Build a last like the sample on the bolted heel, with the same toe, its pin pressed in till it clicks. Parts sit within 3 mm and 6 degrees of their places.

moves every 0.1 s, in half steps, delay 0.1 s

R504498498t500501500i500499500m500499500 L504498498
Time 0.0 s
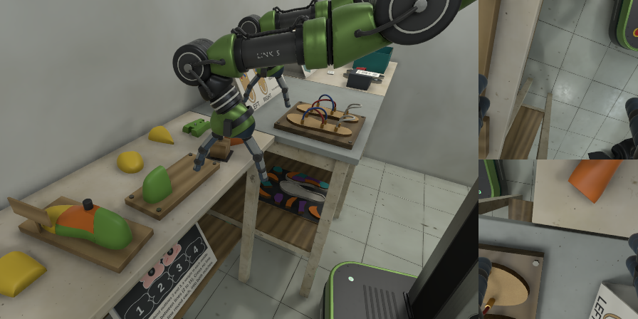C532 R527591489500600500404500527126t500425646i512574647m488574647e589505472 L498591383500600500596500473126t500575645i512426647m488426647e559505366

R501496497498496501500t500509500i500491500m500491500 L502500495499496503500
R497494495495488504500t500512500i500488500m500488500 L499502487499490507500
R490490489491472509500t500511500i500489500m500489500 L495508471498476514500
R483488479487454515500t500510499i500490499m500490499 L491514453495458522500
R476482472481434520500t500503500i500501500m500501500 L494516430494438529500
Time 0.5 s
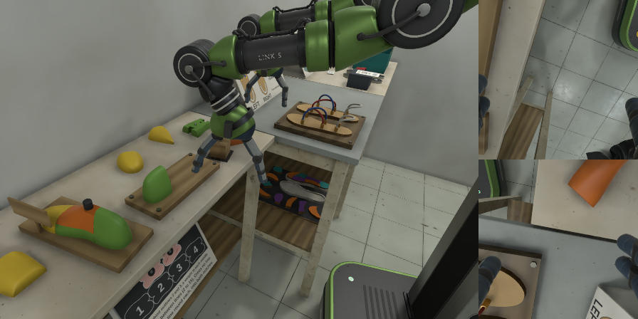C532 R527591489498600498402499521108t500436646i512562647m488562647e589505472 L497591382497600499598503478126t500575645i512426647m488426647e561507365

R473478462478416524500t500511501i500492501m500492501 L498510410495422536500
R473474457476404524500t500504500i500496500m500496500 L509498401497416535500
R477474456477396526500i500497499m500497499 L518486403497418532500
R483476455479392525500t500500499i500498499m500498499 L523478414499428525500
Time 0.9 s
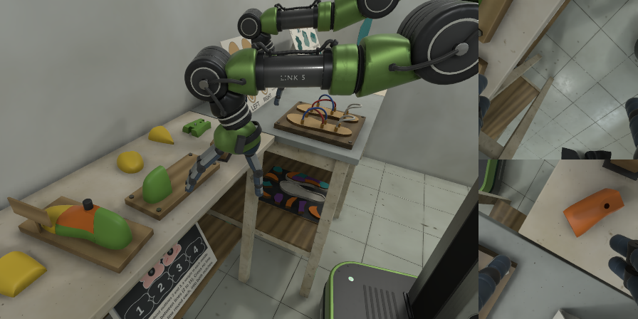C532 R522588483490598484403487480092t500446646i512555647m488555647e592508469 L495594369481598491597520516126t500575645i512426647m488426647e573517356

R489482459483392526500t500514500i500490501m500490501 L526474428500440518500
R495488461488390526500t500501500i500499500m500499500 L521476446500454513500
R500496462492390526500t500497500i500501500m500501500 L518482463500468509500
R504502467496390524500 L512488479500480504500
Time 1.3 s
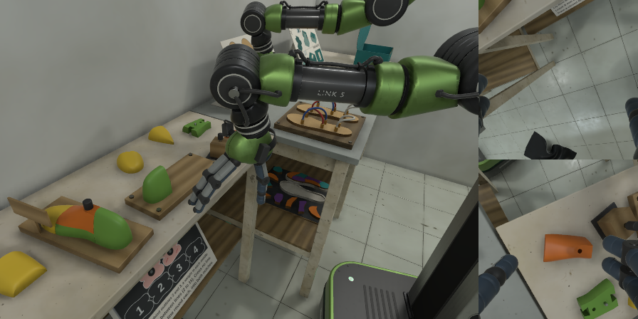C532 R519584476491594467434470431079t500453646i512549647m488549647e596512465 L499590356474595483581531549126t500575645i512426647m488426647e585524351

R511508471499390522500
R514512478506390522500
R517516481509390520500
R518516483513398518500
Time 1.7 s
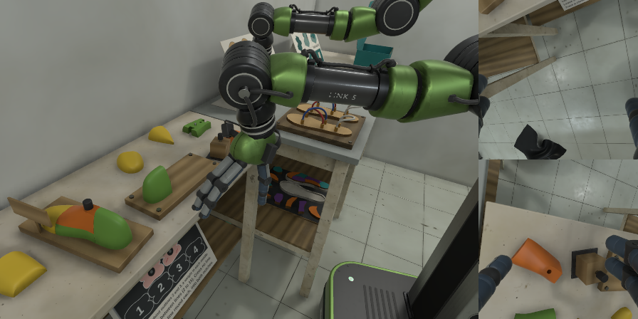C532 R520586471502593464490464407090t500446646i512553647m488553647e603517462 L500589353474595480576532556126t500575645i512426647m488426647e588525350

R517516485514408516500
R516514488515422513500
R514512491513436509500
R511508495512452507500
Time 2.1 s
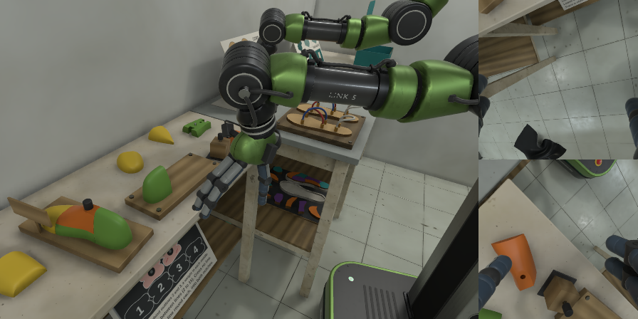C532 R522588468510596474543472414090t500446646i512553647m488553647e610522459 L500589353474595480576532556126t500575645i512426647m488426647e588525350

R507504497507466506500
R505504497504480505500
hold
hold
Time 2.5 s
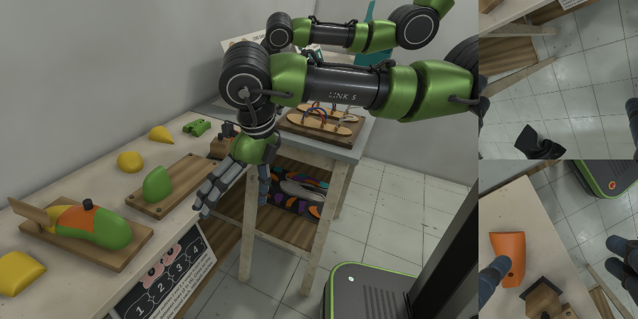C532 R523590468512598482563478425090t500446646i512553647m488553647e614523457 L500589353474595480576532556126t500575645i512426647m488426647e587525350

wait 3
R504498500
L504498500
R504496500
hold
hold
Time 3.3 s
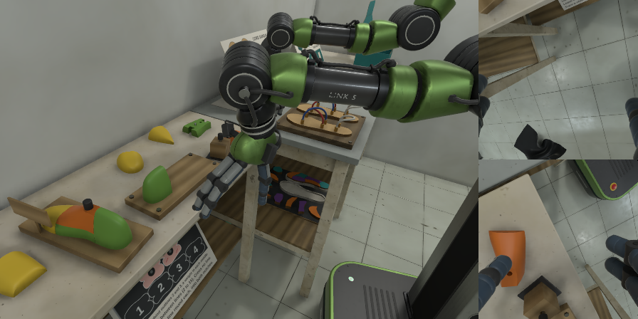C532 R524590468512598482564479426090t500446646i512553647m488553647e615524457 L500589353474595480576532556126t500575645i512426647m488426647e588525350

hold
B500501499
B501508495
B503519489
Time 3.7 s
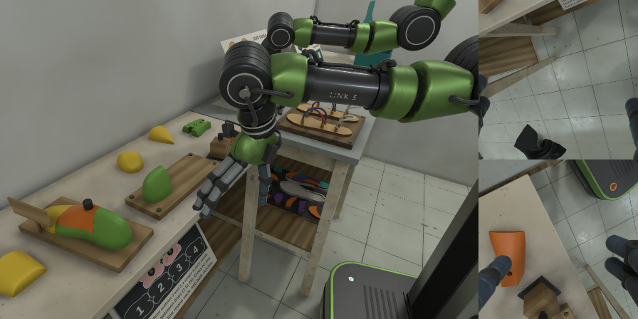C532 R524590468512598482564479426090t500446646i512553647m488553647e615524457 L500589353474595480576532556126t500575645i512426647m488426647e588525350

B505532481
R498498492502500499500 B507543474
B509552469
B510558466
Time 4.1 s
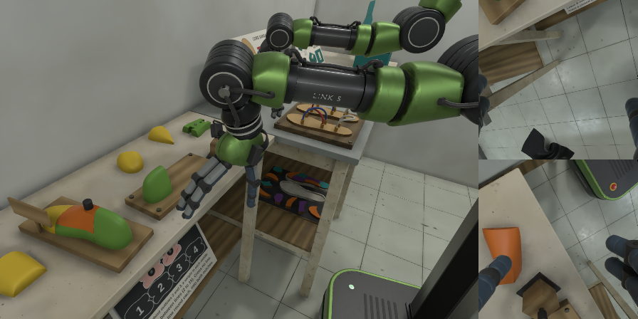C532 R523590463511598481559479422090t500446646i512553647m488553647e613524449 L492588350473594482580533551126t500575645i512426647m488426647e580525342

B511559465
B510557466
B509551469
L504496505 B508544473
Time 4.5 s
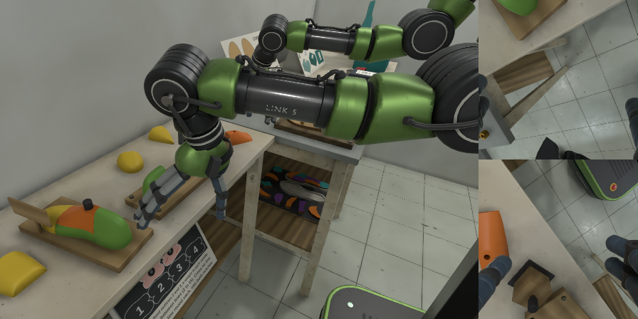C532 R518590453509598481551479417090t500446646i512553647m488553647e607524431 L476589344472595485584532543126t500575645i512426647m488426647e564525329

B506533479
B503521487
B502508495
B505502498
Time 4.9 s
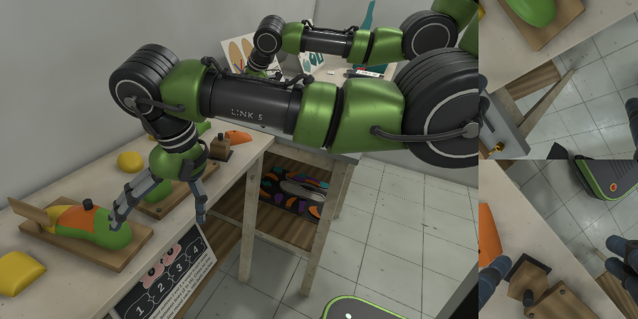C532 R516590449508598481547479414090t500446646i512553647m488553647e603524421 L468589342471595487587532539126t500575645i512426647m488426647e554525321

B512501497
B521504494
B530506492
B538508491
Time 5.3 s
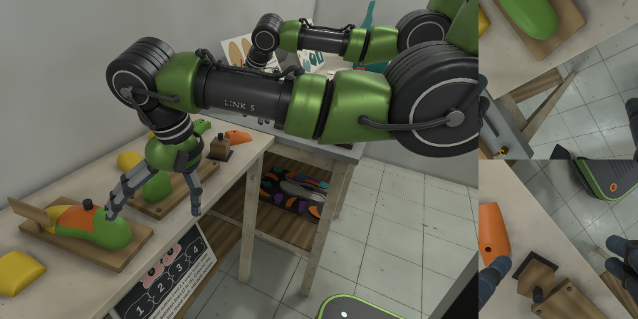C532 R513589453507598480546479414090t500446646i512553647m488553647e599524422 L464588347470594487587533537126t500575645i512426647m488426647e549525323

B544509489
B548510488
B551510486
B554510486
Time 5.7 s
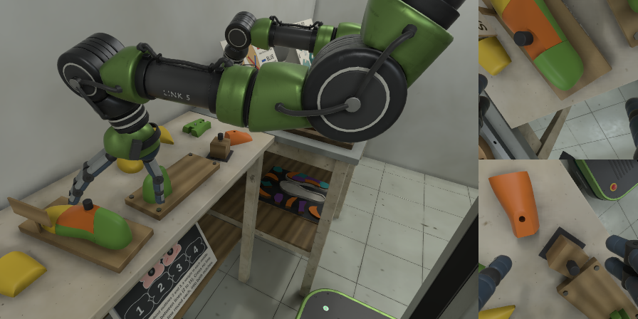C532 R496590462507598480543479412090t500446646i512553647m488553647e584524428 L444589357470595488588532535126t500575645i512426647m488426647e531525331

B554509485
B553509486
B551509487
B548509488
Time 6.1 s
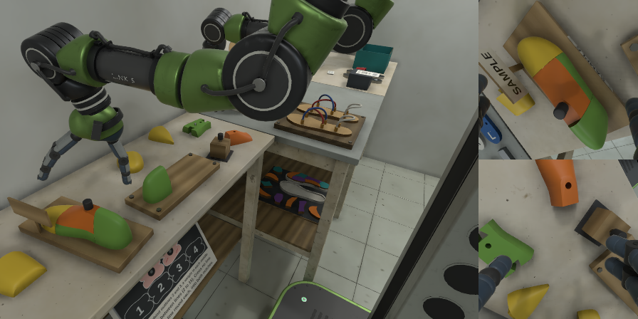C532 R480590475506598480539479410090t500446646i512553647m488553647e566524437 L424589372470595489589532531126t500575645i512426647m488426647e509525342

B543508489
B536507490
L506496499501500502500 B529506492
B520504494
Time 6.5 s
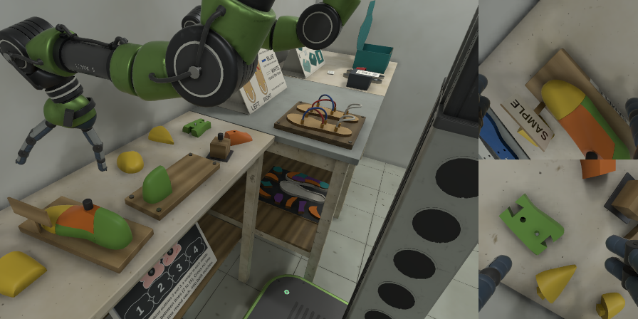C532 R467590485506598480536479409090t500446646i512553647m488553647e552524445 L407589384470595490590532528126t500575645i512426647m488426647e491525351

B512502497
hold
hold
L504496498
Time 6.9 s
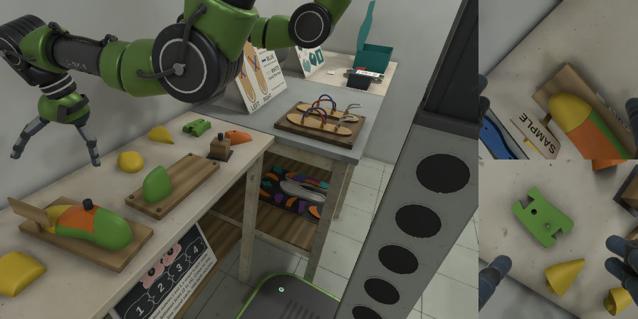C532 R464590487506598480536479409090t500446646i512553647m488553647e547524447 L404589387469595490590533528126t500575645i512426647m488426647e486525355

hold
hold
hold
hold
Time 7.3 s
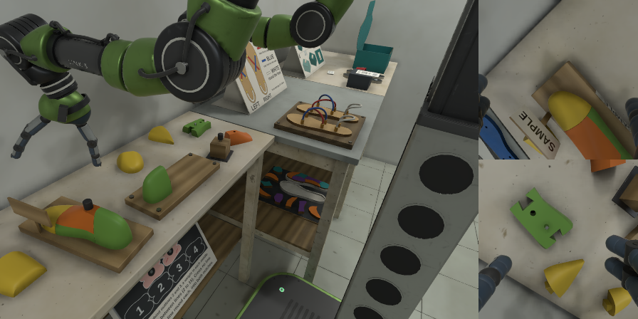C532 R465590487505598480536479409090t500446646i512553647m488553647e547524447 L404588387469594490590533528126t500575645i512426647m488426647e486525355

hold
hold
R504502500503494501500
R505506502506486499500
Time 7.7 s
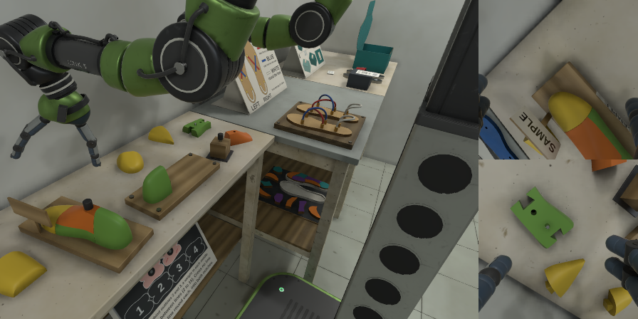C532 R464590487506598480536479409090t500446646i512553647m488553647e547524447 L404589387469595490590533528126t500575645i512426647m488426647e486525355

R509516505514472498500
R512526507521456497500
R520536510529442495500
R523540511535432495500
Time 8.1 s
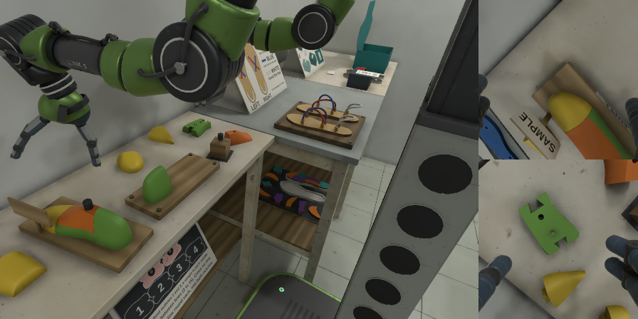C532 R466593488510599489550485415090t500446646i512553647m488553647e548525446 L404589387469595490590533528126t500575645i512426647m488426647e486525355

R525540510537432494500
R520538510534438493500
R518536509528450493500
R514536507522460494500
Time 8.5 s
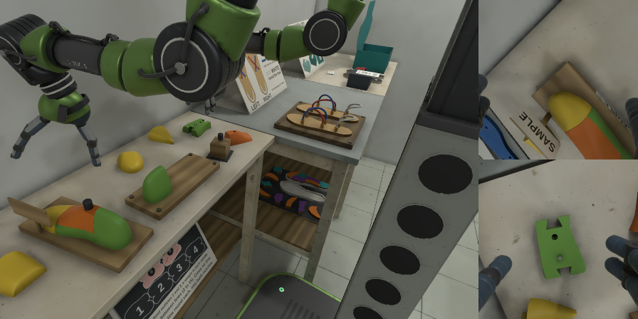C532 R469599491513598512578497437090t500446646i512553647m488553647e554527443 L404588387469595490590533528126t500575645i512426647m488426647e486525355

R509532505514474496500
R505526502
hold
R504506498
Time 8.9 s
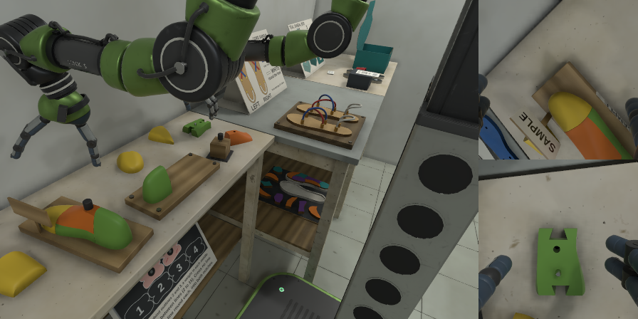C532 R470604492513597522586500449090t500446646i512553647m488553647e557528441 L404589387469595490590533528126t500575645i512426647m488426647e486525355

hold
hold
R499514498501502502500t500507500i500496500m500496500
R496532497t500509500
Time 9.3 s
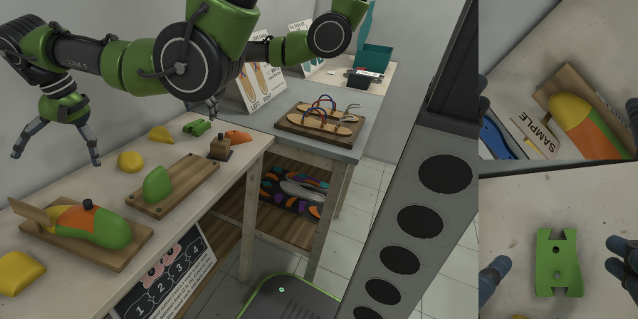C532 R470605492513597522586500449090t500446646i512553647m488553647e557528441 L404589387469595490590533528126t500575645i512426647m488426647e486525355

R495550498t500504500i500496500m500496500
R497560499t500504500i500496500m500496500
R497552499i500496500m500496500
R502540499i500495500m500495500
